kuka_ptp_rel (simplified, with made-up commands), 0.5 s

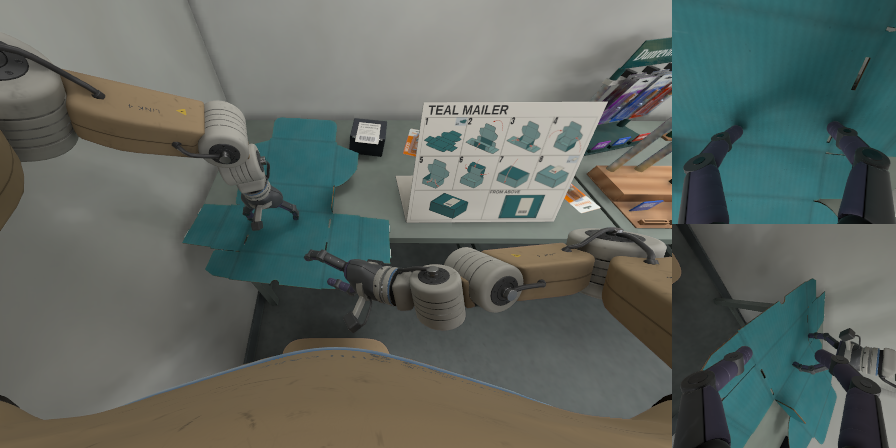R joints 53 31 -95 134 -12 -55 67, 282 29 80, 40 72 -56, 27 50 83, 72, tips 0 -45 146, 0 44 147. L joints 102 13 -125 89 -55 -1 79, 465 171 21, 21 0 -98, -6 100 -2, 99, tips 0 59 147, 0 -57 148. Torso joints 517. Base. Head 0 55. Camera 93 0 526, 57 0 -82, 0 -100 0

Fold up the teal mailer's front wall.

R: PTP_REL {A1 -9.29, A2 -9.93, A3 -2.41, A4 -13.84, A5 14.72, A6 -0.95, A7 -2.59}
R: GRIP(72.4)
L: PTP_REL {A1 -2.06, A2 0.13, A3 0.92, A4 -1.93, A5 -0.23, A6 -0.69, A7 -2.04}
L: GRIP(111.2)
L: SET_thumb({thumb_x 0.0, thumb_y 14.1, thumb_z -2.6})
L: SET_index({index_x 0.0, index_y -23.7, index_z -3.1})
SET_torso({t1 -1.6})
